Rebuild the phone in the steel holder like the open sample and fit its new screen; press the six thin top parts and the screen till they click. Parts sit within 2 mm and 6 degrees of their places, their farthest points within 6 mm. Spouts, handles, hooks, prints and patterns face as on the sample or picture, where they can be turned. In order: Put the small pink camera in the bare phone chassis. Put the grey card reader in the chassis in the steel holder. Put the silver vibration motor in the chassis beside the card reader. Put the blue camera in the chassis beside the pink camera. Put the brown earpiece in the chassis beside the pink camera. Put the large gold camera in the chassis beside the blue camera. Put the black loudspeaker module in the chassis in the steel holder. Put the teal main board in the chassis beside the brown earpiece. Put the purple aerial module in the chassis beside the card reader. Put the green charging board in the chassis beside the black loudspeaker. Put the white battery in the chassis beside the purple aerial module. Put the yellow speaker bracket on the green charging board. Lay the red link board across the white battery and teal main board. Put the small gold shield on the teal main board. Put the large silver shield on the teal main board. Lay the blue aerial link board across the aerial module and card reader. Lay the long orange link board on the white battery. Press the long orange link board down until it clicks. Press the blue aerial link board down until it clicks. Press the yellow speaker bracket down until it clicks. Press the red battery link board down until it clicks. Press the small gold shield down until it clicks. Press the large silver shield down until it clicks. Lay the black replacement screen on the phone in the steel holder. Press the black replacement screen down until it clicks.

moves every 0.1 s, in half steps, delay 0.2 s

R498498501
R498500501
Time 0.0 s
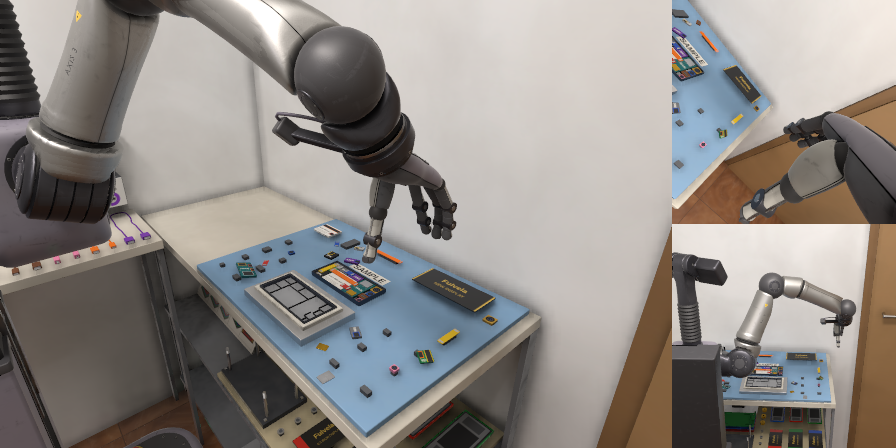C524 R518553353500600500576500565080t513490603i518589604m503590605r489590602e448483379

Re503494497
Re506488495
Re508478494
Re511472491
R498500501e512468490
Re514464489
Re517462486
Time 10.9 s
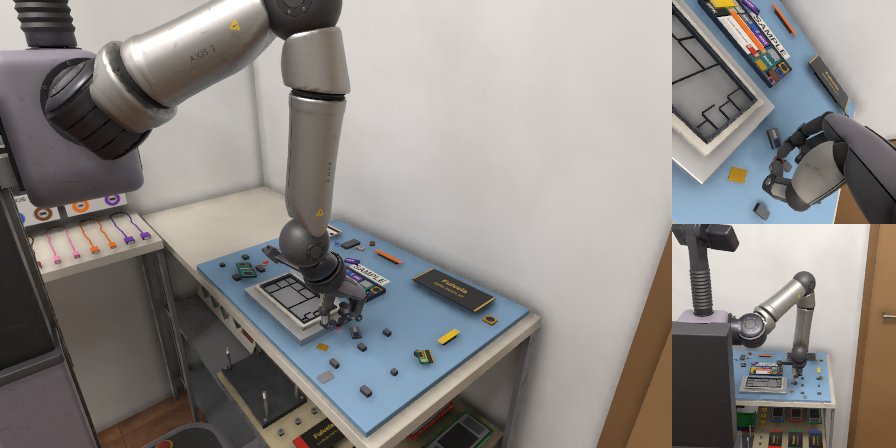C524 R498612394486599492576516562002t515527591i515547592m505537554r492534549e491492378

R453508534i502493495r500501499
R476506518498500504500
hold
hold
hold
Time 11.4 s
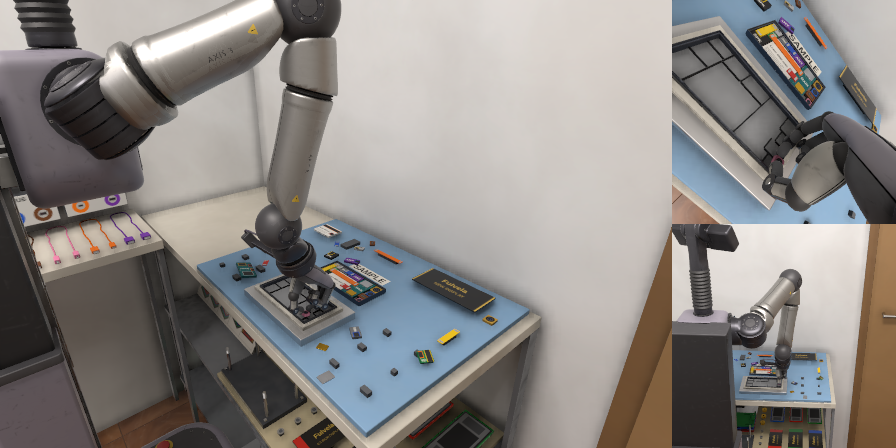C524 R485613403479597487575524562003t515527591i517547592m505538553r492536547e491493394

hold
R498504501504510492500
R497508500506516482500
R497510500506516482500
R499508498
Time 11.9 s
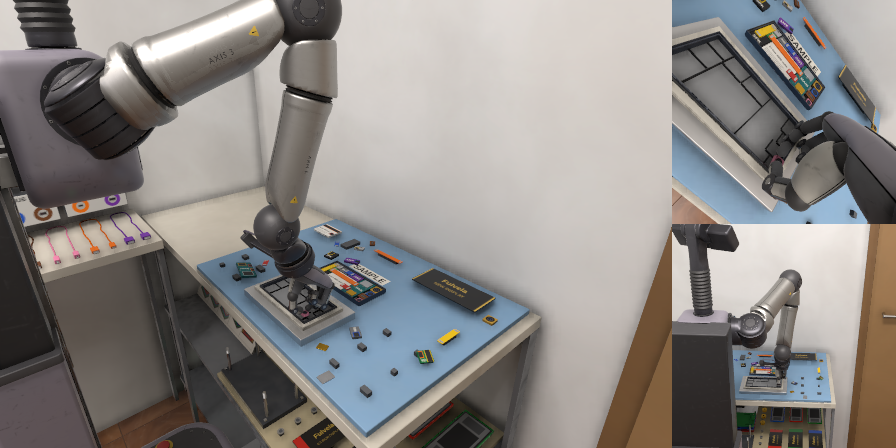C524 R485614404481598489577522560002t515527591i517546592m505538553r492536547e491493395

R498506501
hold
R498500501
hold
hold
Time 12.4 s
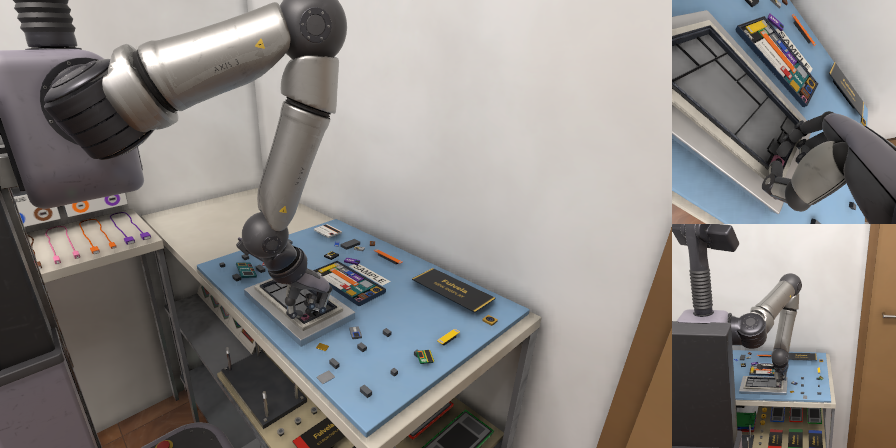C524 R485615404487599492582515556002t515527591i517546592m505538553r492536547e493498396

R500498500501502502500t501508496i500494497
R502496499501504502500
hold
R500498500500504500500
R498500501
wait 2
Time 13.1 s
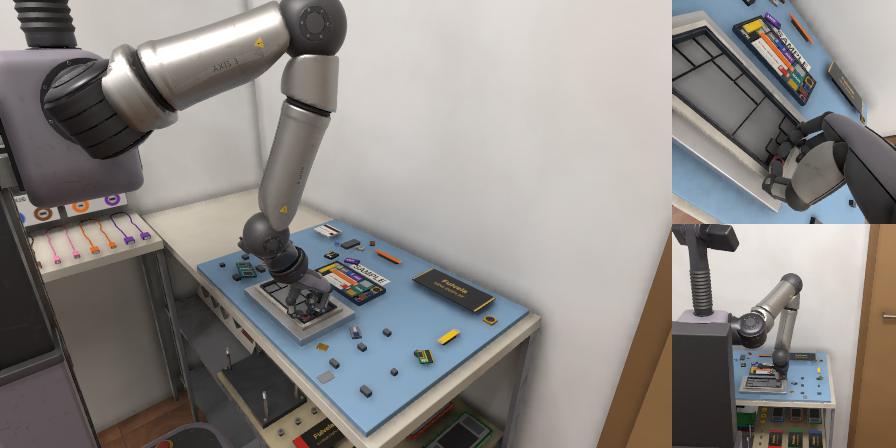C524 R486615403486599493583516554003t515527591i516547592m505538553r492536547e493497395

R498502501t501506497i500495498
R498504501t500502499i500498499
Rt500499500i500501500
Rt500498500i501502500
Rt500496500i500504500
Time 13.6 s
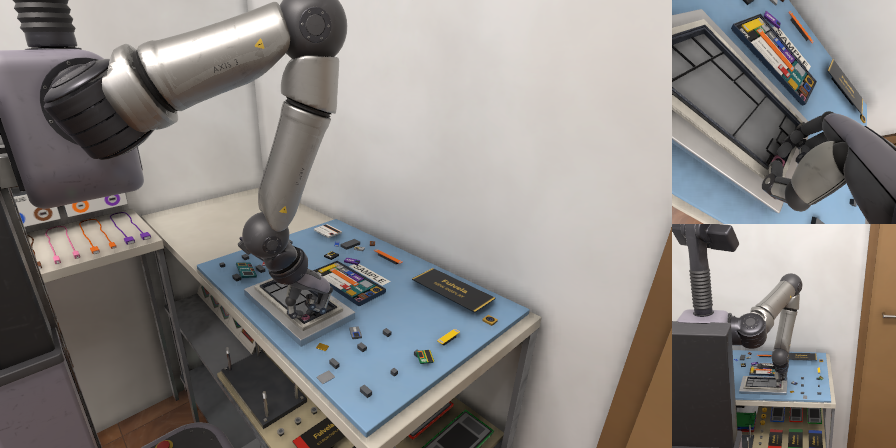C524 R486616404486599493583516554003t515527591i516547592m505538553r492536547e493498396

Rt500499500i500505500m500499503r500499502
R498496501t500501500i499504500m500500505r500499504
R498492501m500500505r500499504
R498486501m500500505r500499505
R498482501m500499504r500499504
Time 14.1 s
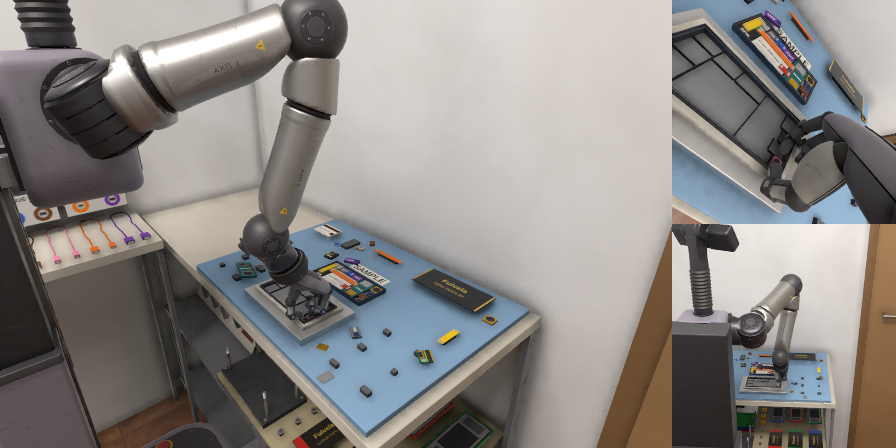C524 R486616404486599493583516554007t515525591i516552592m505537555r492535549e493498396

R498484501m500500504r500499504
R497488500i499500499m500500502
hold
hold
Rt500501499
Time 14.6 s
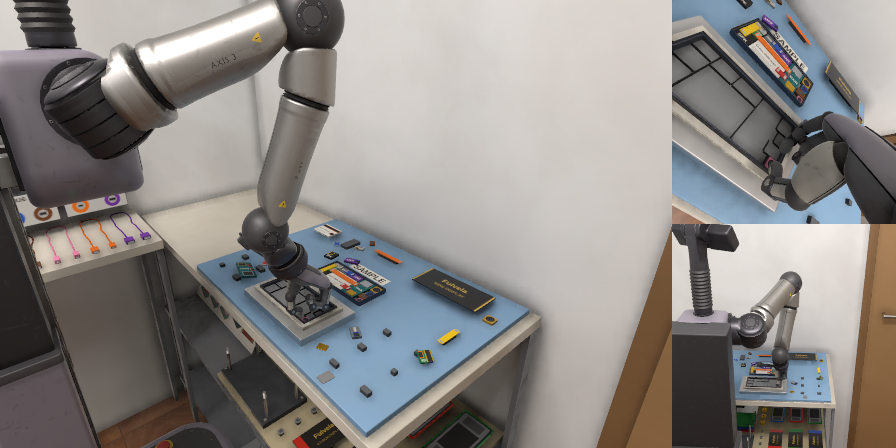C524 R486613404486599493583516554006t515526591i515552592m505537562r492534555e492495395

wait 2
R508498501499504498500t499491500i499509500
R523500496501512494500t499491501
R555502491503530487500t499492501
R582506484503546482500t499497500
R598516481506554479500
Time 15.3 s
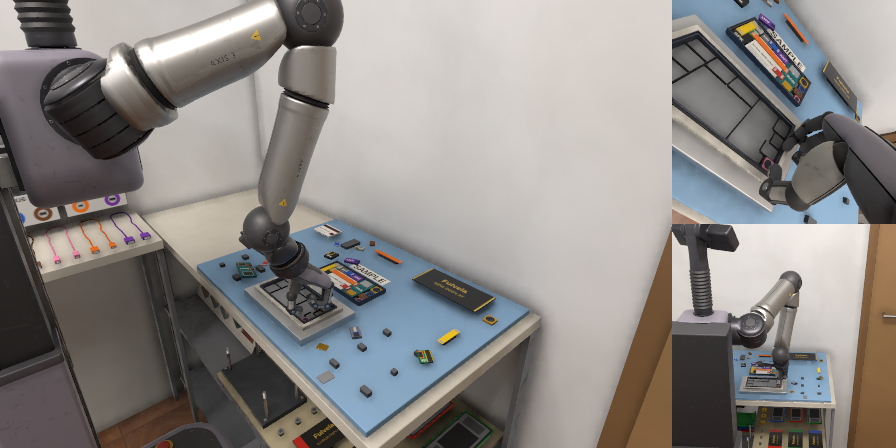C524 R487613403487599493584515552014t514521591i514559591m505537562r492533555e492495395

R597526482506554479500
R571530488506540485500
R543526493504524489500
R519516497
R504508499500504497500
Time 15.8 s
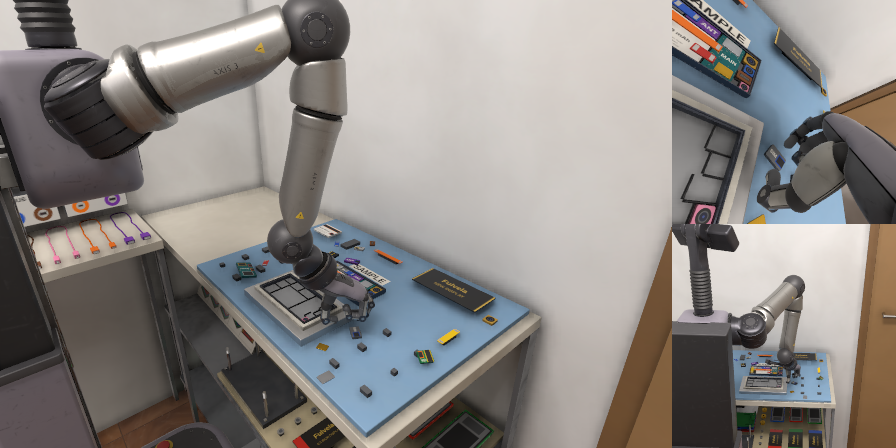C524 R505617400498600499598502522018t514518591i514561591m505537562r492533555e494500393

R500502500
hold
hold
R498506501t501504500i501496500
R497514500500502500500t501505500
R497514500i501495500
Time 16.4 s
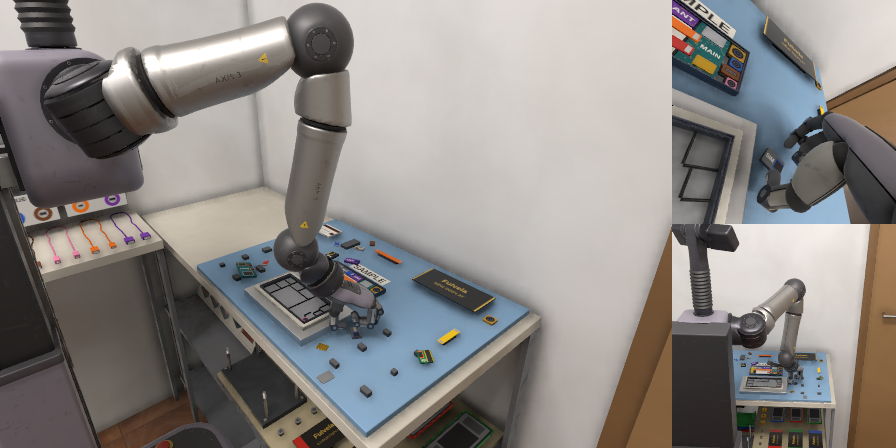C524 R508619400500600500599500517018t514518591i514561591m505537562r492533555e495503393

R498510501i500495500
hold
Rt500501500i500495500
Rt500502500i500495501
Rt500503500
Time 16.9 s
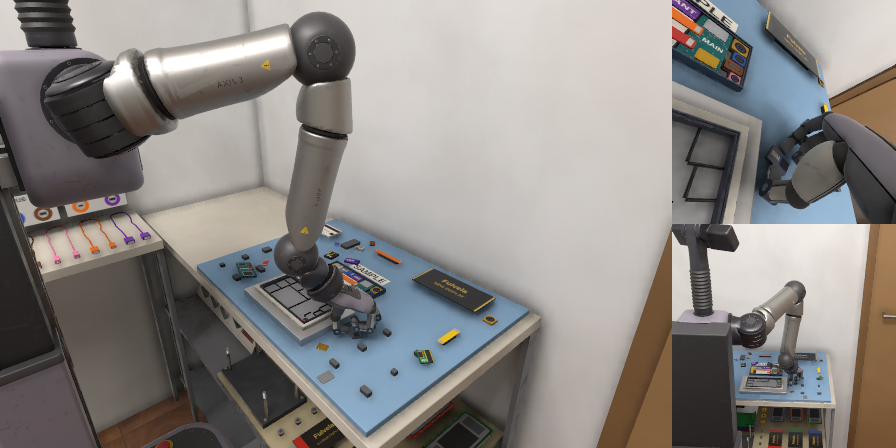C524 R508621400500600500599500516010t515523591i515555591m505537562r492533555e495505393

Rt500503500i501495500
R498496501t500499499i500499499
R497478500t500502498i501496497r500500499
R497458503t501505497i501495496m500500497r500500498
R491446508502496499500t501507497i501494497r500500497
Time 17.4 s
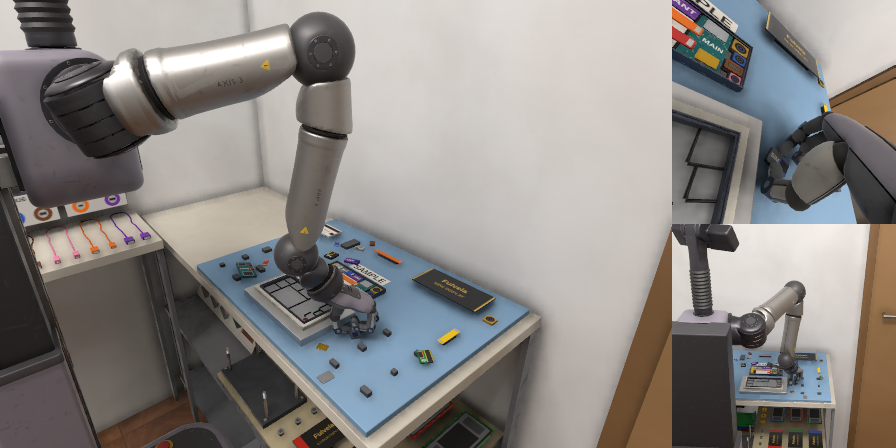C524 R508621400500600500599500516006t514524591i515550592m505537562r492533555e495505393

R480448519505490496500
R453460550509476490500i501493497m500500497r500500498
R424470581513462481500r500500498
R396482612518446475500m500500497r500500498
R379490629520438468500
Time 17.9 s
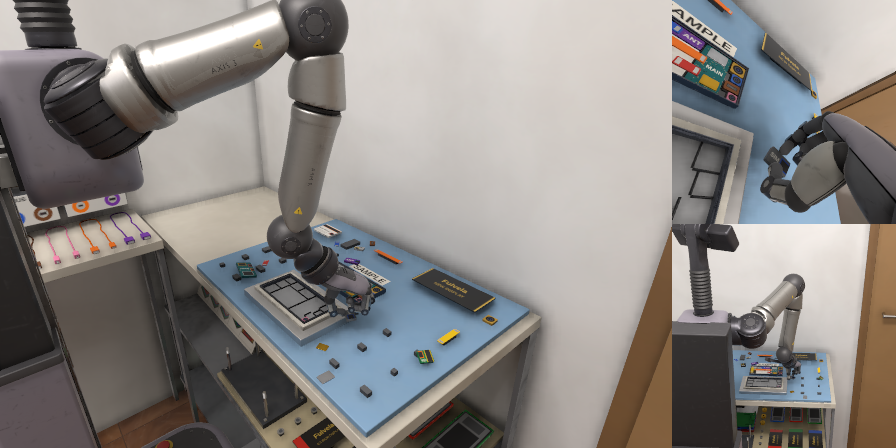C524 R505613403502600502598497521006t515525591i515551592m505537559r492534552e493497393

R382500624518442469500m500500498r500500498
R398508606515452472500
R429512572512468480500m500500498r500501498
R459514539507480489500e491548530
R480510517e496526511
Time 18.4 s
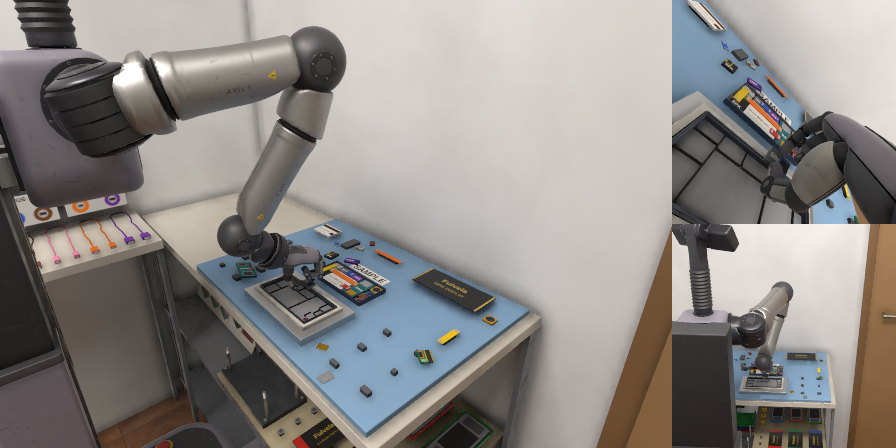C524 R484611427518597518580475554006t515525591i515551592m505537555r492534550e493510408

R492504506502496499500m500501499r500501499e500512500
hold
hold
hold
Rt500506497r500501499
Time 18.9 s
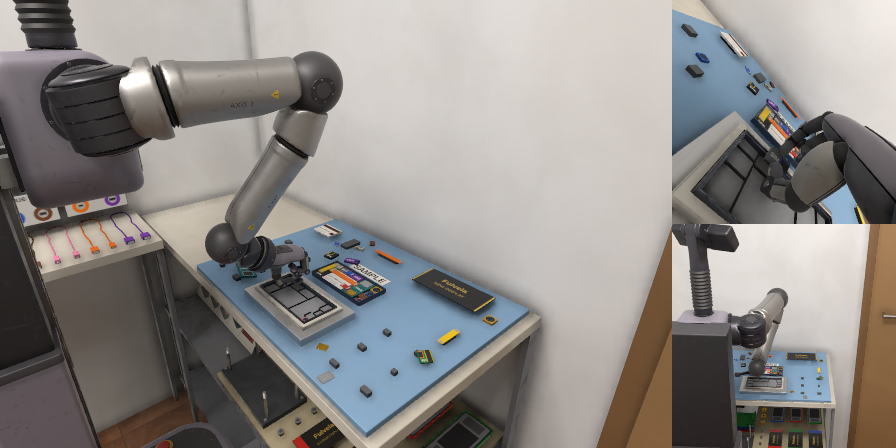C524 R479613432521595522574469560007t515525591i515551592m505538553r492535548e492516412

hold
R500500500
hold
hold
R499498498
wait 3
R498502501506496501500
R498506501510492502500
R500512500
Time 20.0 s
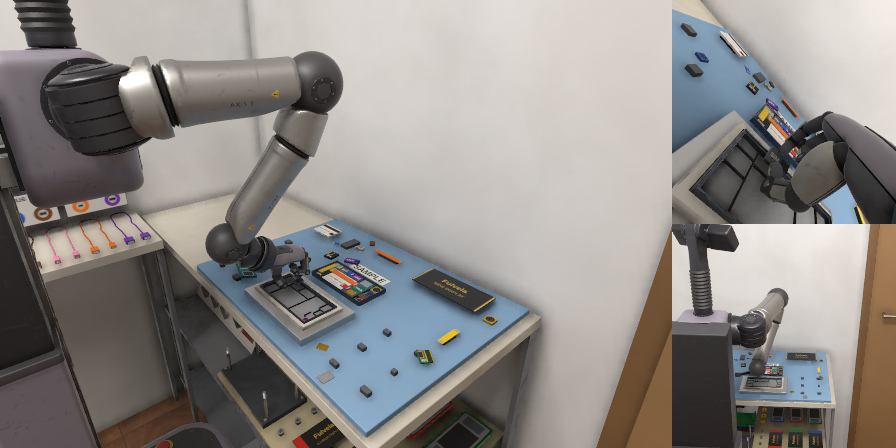C524 R479613432521595523574469560007t515525591i515550592m505538553r492536547e492516412

R499514498
R498512501
hold
hold
hold
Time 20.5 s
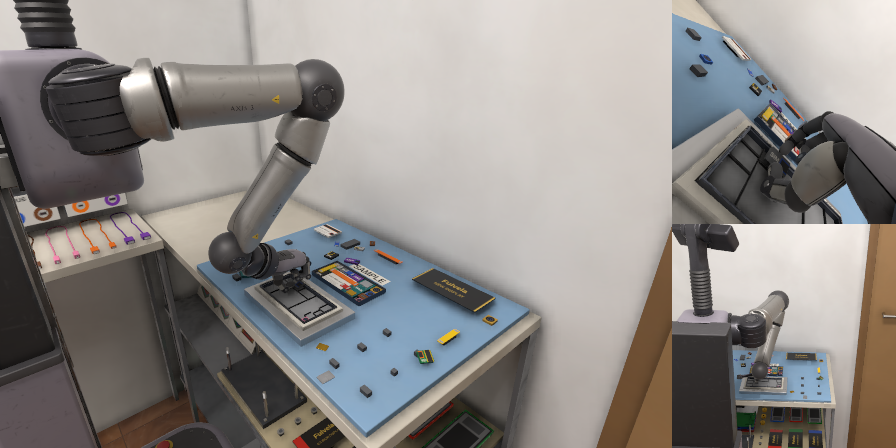C524 R479615432519594527572467561007t515525591i515550592m505538553r492536547e492519412

hold
hold
R497498503
R497500503
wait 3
R498502501t499505498i501494498
Rt500502499i501498499
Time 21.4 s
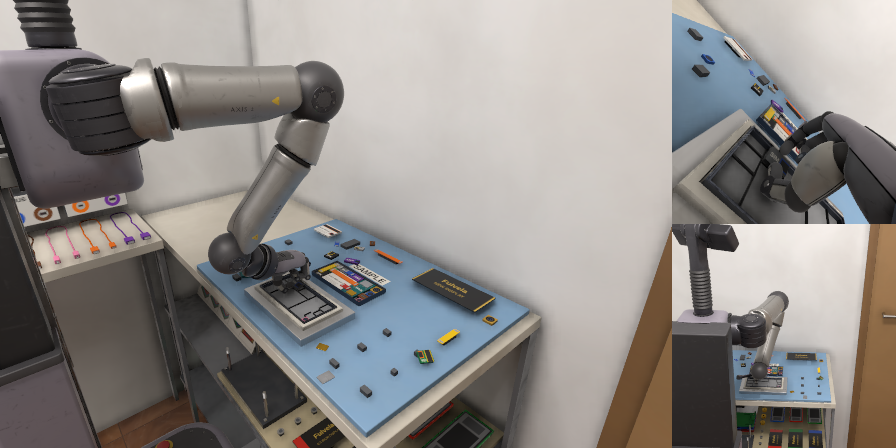C524 R479616432519594527572468561007t515525591i515550592m505538553r492536547e492520412

Rt500499500i500501500
Rt500497500i500502500
Ri499503500
Rt500499500i499504500m500500502r500499502
R497496500
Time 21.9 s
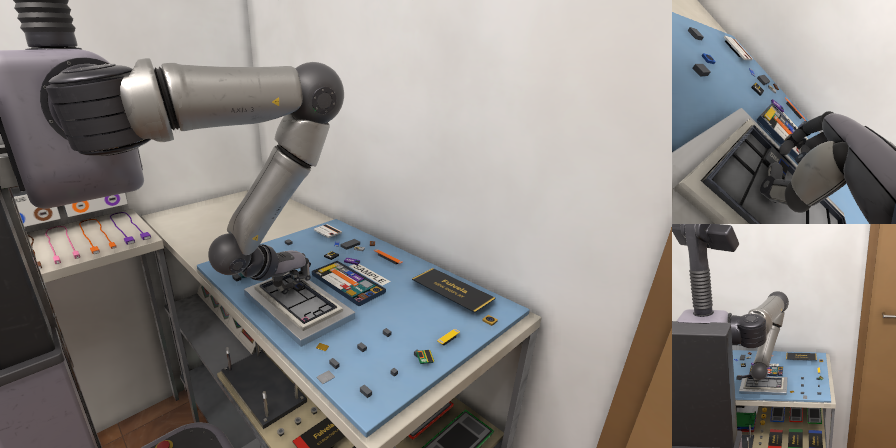C524 R479616432519594527572468561008t515524591i515551592m505538553r492536547e492520412

R497494500
R500488500t500499500
R500484500t500501500m500499503r500499503
R498484501m500499505r500499504
R498488501m500499506r500499505
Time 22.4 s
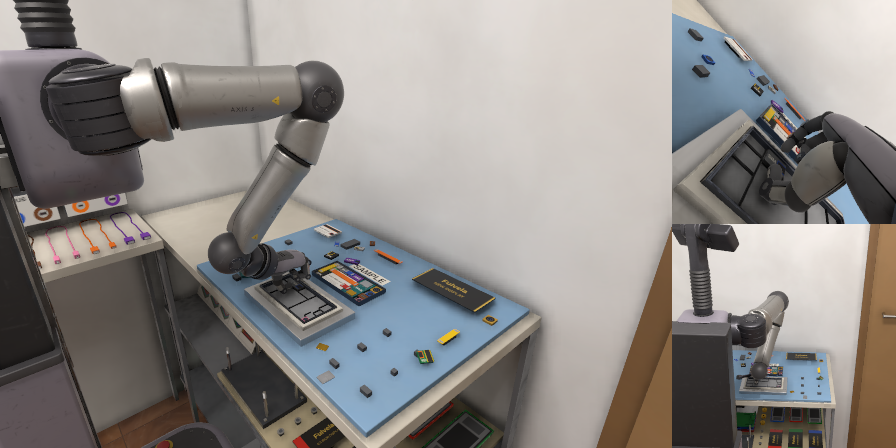C524 R479615432519594527572468561011t515523591i514555592m505538555r492535549e492519412

Rr500499504
R498496501m500500503
hold
Rr500500501
hold
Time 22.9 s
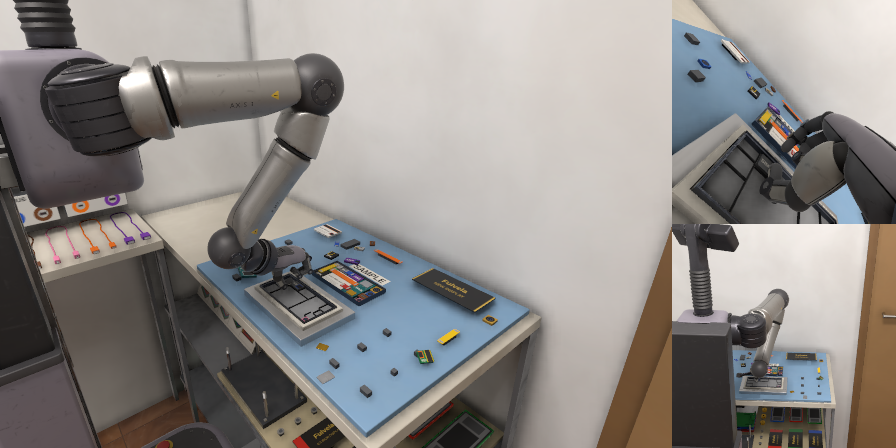C524 R479613432519594527572468561009t515524591i514555592m505536562r492533555e492517412

hold
R504492507497498500500t499496500i500504499
R510486518496496501500
R529482544491490502500t499496500
R550486573485484504500
R569490602481476505500
R582492621478472508500
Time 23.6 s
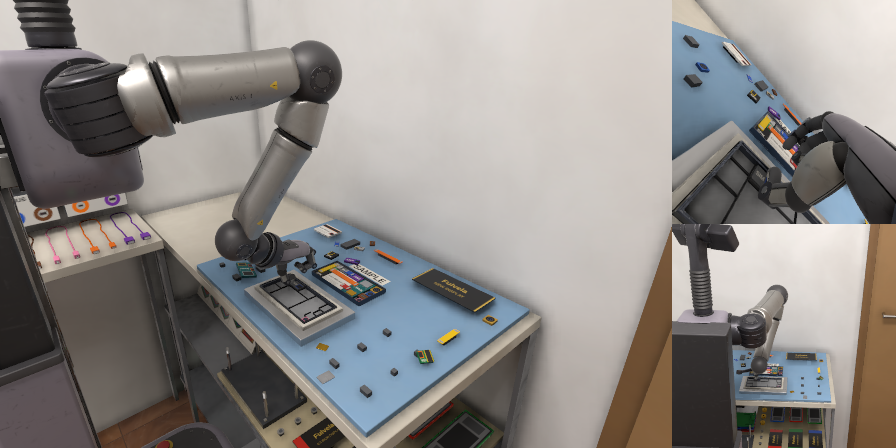C524 R482611436518595525570470565015t514520591i514559591m505536562r492533555e491513412

R590494631476468509500
R593496634475468510500
R593502634475466510500
R589510632476468512500
R577526615481472511500
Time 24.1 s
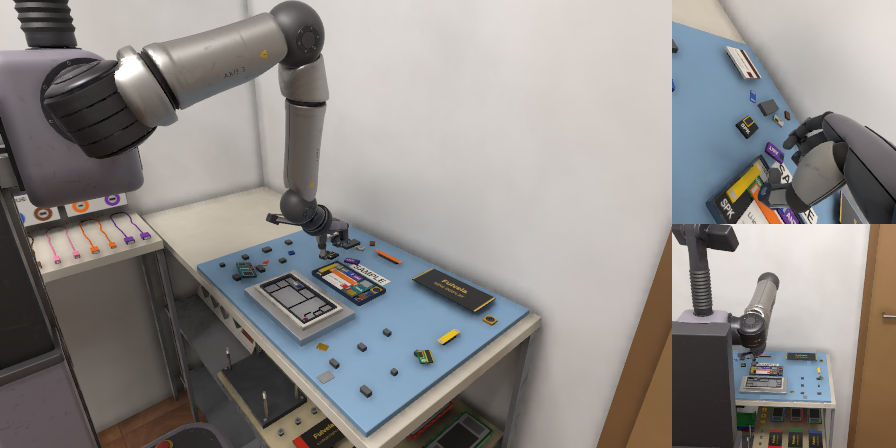C524 R499611461508599512556485582015t514520591i514559591m505536562r492533555e485499418

R565536591485478510500
R544538557489484506500
R527534530
hold
R503510503
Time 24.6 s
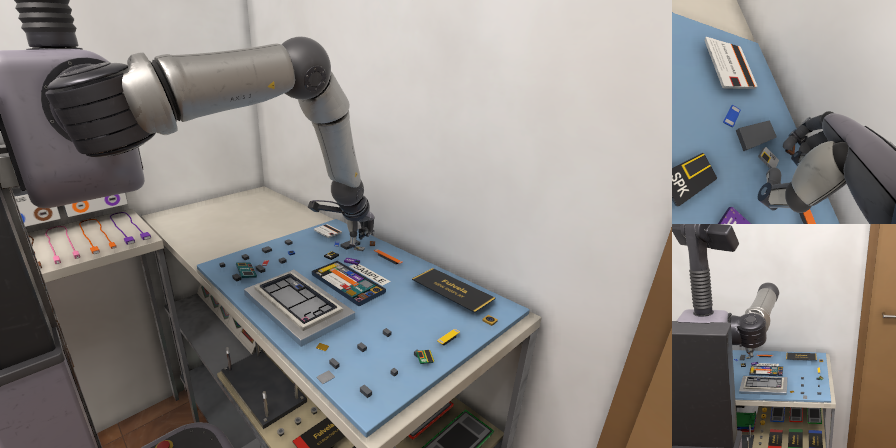C524 R513617481500600500541500591015t514520591i514559591m505536562r492533555e487511420

hold
hold
hold
R497506500500498500500t501504500i500496500
R497512500t501505500
R497512500i500496500
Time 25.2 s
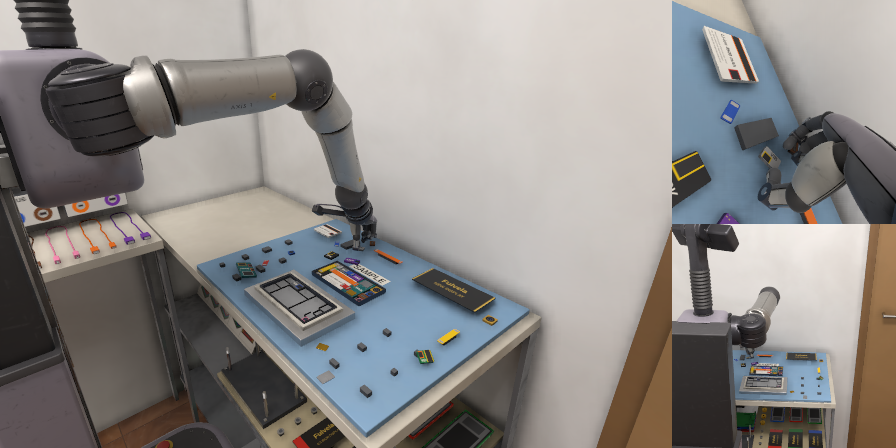C524 R514619481500600500540500592015t514520591i514559591m505536562r492533555e488516420

R498508501i500496501
Ri501496501
Rt500501500i501495500
R497500500t500502500i501494500
Rt500503500i500494500
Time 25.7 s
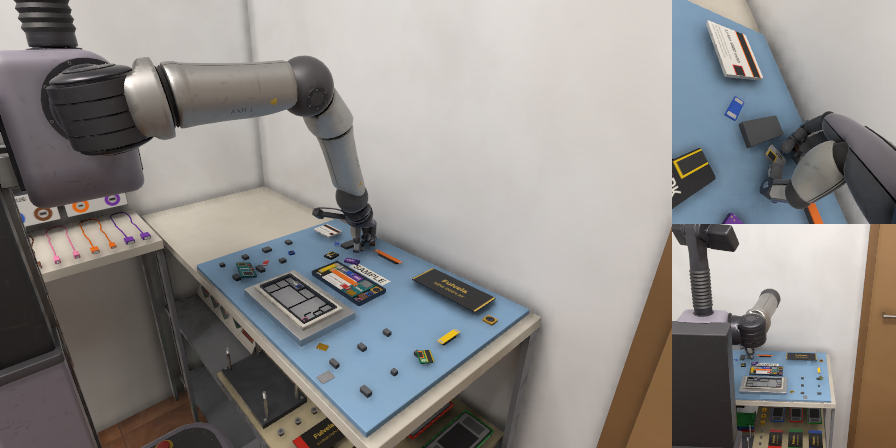C524 R514621481500600500539500592008t515525591i515553592m505536562r492533555e488518420

Rt500503500i500495500
R497496500t500499499i500499499
R499478498t500502498i501497497m500500499r500500499
R499458498t500505497i501495496m500500497r500500498
R492446494502502499500t501507497i501494497r500500497
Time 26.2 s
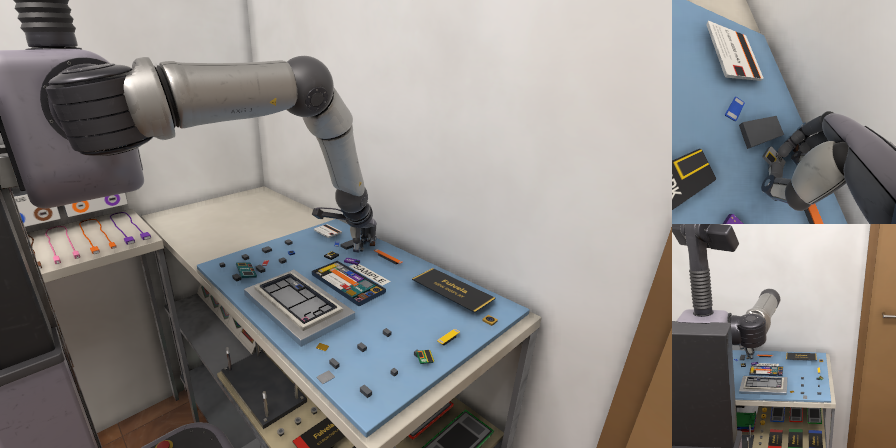C524 R514621481500600500539500592004t515526591i515548593m505536562r492533555e488518420

R479448481503506497500m500500497
R452458452506514495500m500500497r500500498
R427468418511524491500i501493497r500500498
R400480386515536487500m500500497r500500498
R384488360518544485500
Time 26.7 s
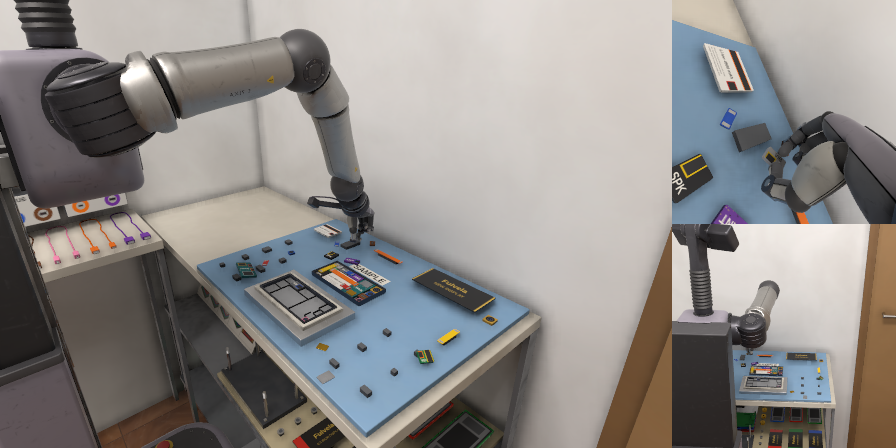C524 R511613479501600502542498591004t515526591i515548592m506537558r492534552e486507420

R375494346521546485500t500507497m500500497r500500498e491496510
R374498345521546485500e514538498
R388502362519540489500e523570496
R405508389516532492500m500501498r500501498
R434512427512522495500
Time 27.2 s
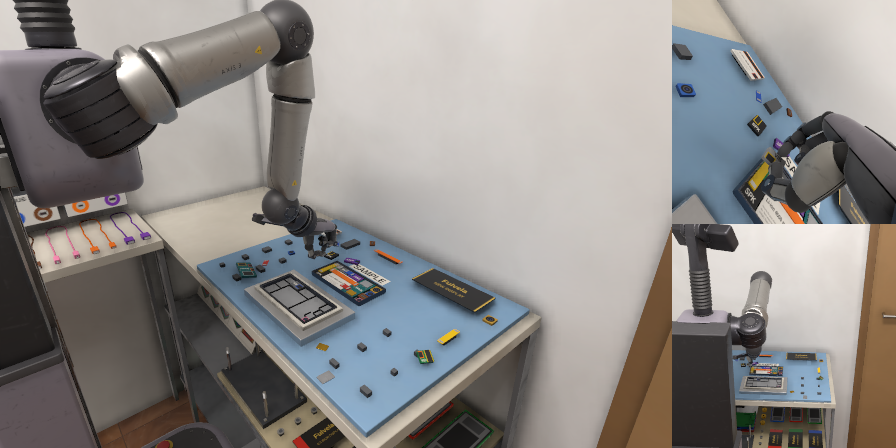C524 R489610453512598514565481574004t515526591i515548592m506537554r492534550e481499424

R461514459507512496500
R480510483
Rr500501499
hold
R498500501
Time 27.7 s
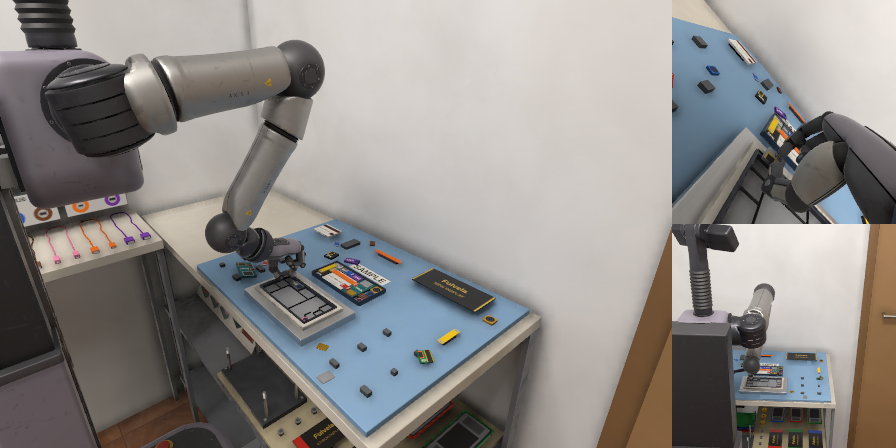C524 R476612437519596520574473561004t515526591i515548592m506538553r492535548e485513424

hold
hold
R498502501504500505500
R498506501509500508500
R498510501
R500512500
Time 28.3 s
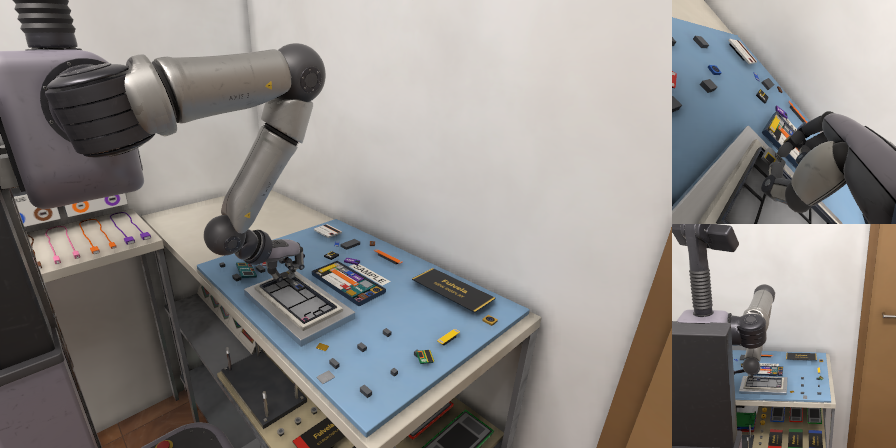C524 R476613437518596521575473561004t515526591i515548592m506538553r492535547e485513424

R500510500
R498508501
R498504501
hold
hold
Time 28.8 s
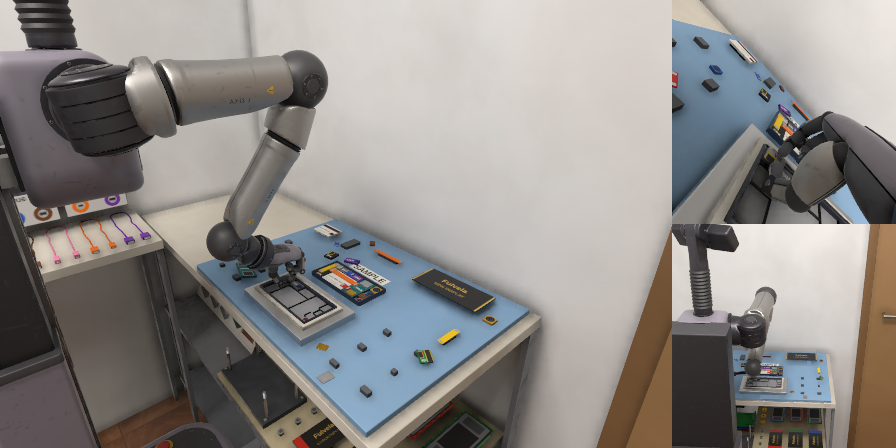C524 R476615438516596524575473560004t515526591i515548592m506538553r492535547e486516423

R498500501t500506497i501495497r500501500
R498502501t500502499i500498499r500501500
Rt500499500i500501500r500499500
Rt500497500i500502500r500499500
Rt500496500i500503500
R497498500t500499500i499505500m500499503r500499502
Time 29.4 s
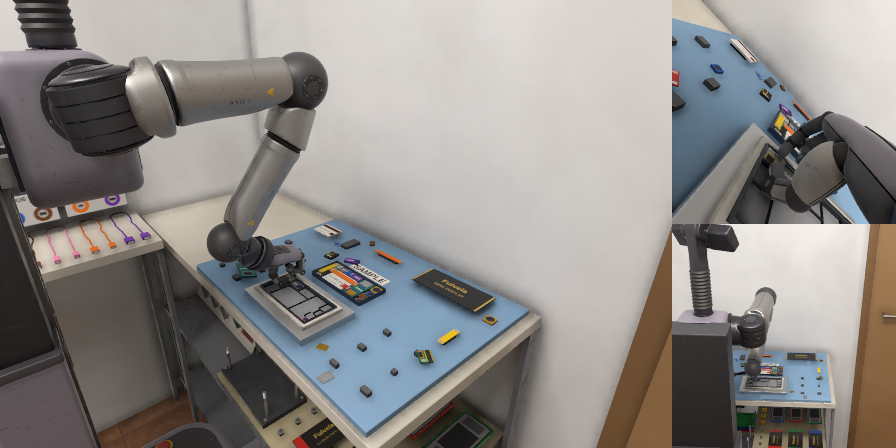C524 R476616438516596524575473560005t514525591i515548592m506538553r492536547e486516423

R497496500
R498492501
R498486501t500502500m500500504r500500504
R498484501t500502500m500500505r500499505
R498484501m500500505
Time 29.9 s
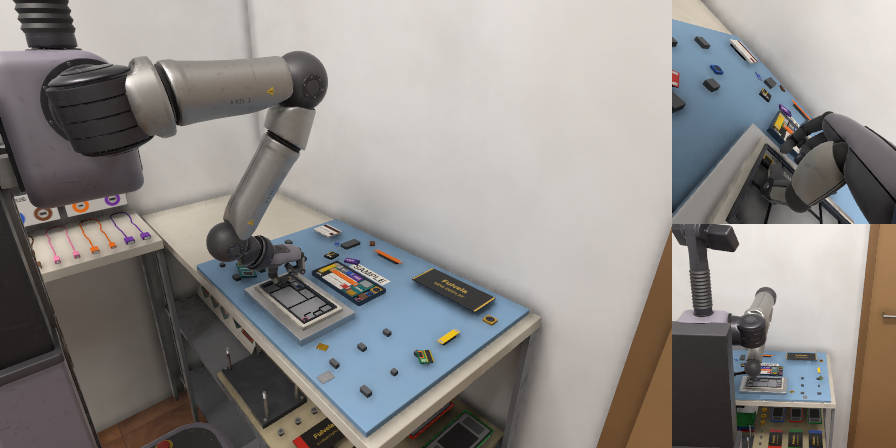C524 R476615438516596524575473560009t514524591i515553592m506537555r492534549e486516423

R498488501m500500504r500500504
hold
hold
hold
R498492510498502501500t500496500i500504500
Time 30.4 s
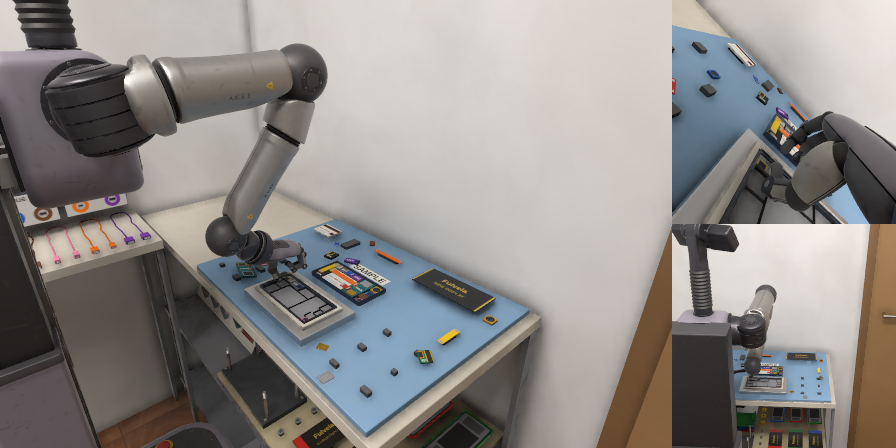C524 R475613438516596524575473560007t514525591i515553592m506536562r492534555e486514423

R498486525495504504500t499494500i499506499
R493484563489508509500
R488488604483512514500
R482498645478518518500
R477508667474520522500t500499500
R475524661475520520500
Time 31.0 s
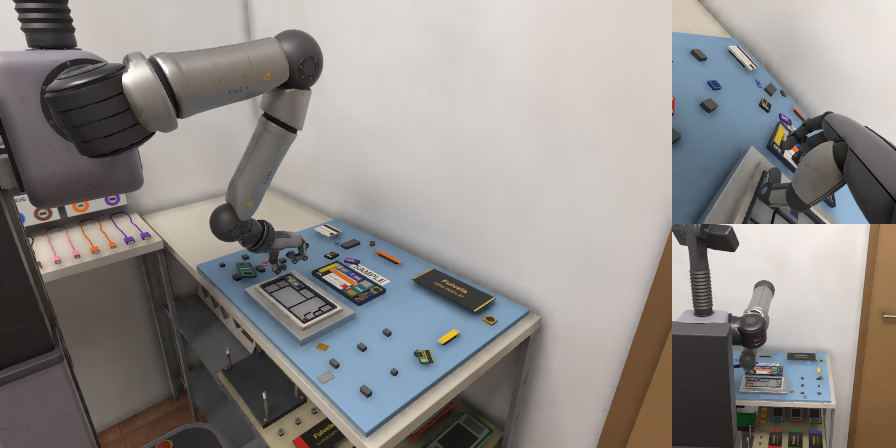C524 R475611446513597519579479558015t514520591i514559591m506537562r492534555e483507424

R474534638480516519500
R480538592486512514500
R487532553
R495520522
R498510507
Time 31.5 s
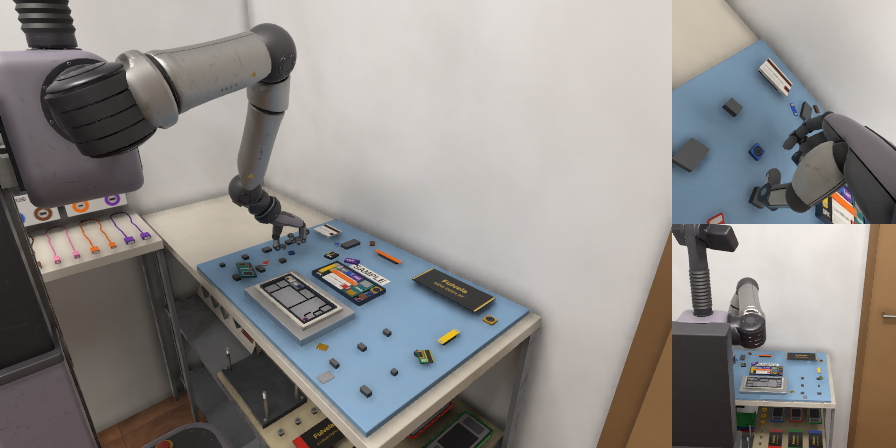C524 R471616475501600502587498550016t514519591i514559591m506537562r492534555e472506436

hold
hold
hold
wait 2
R499506498500502500500t501505500i501495500
R499514498500504500500
